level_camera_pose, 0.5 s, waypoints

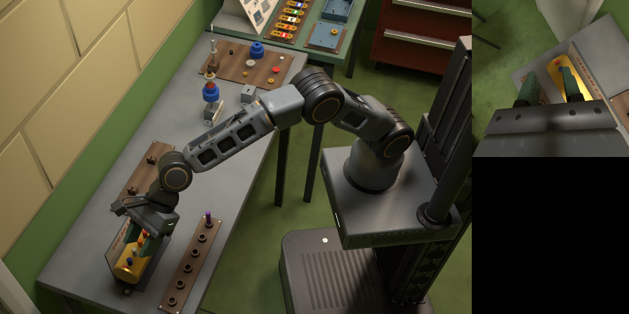R -223 975 574, -45 74 -49, -74 0 67, 41. Base. Camera 1128, -1 76 64, 100 1 0
R444744393455574451426500567041 B500500500

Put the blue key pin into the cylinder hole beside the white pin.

R465743397464579450419500558045
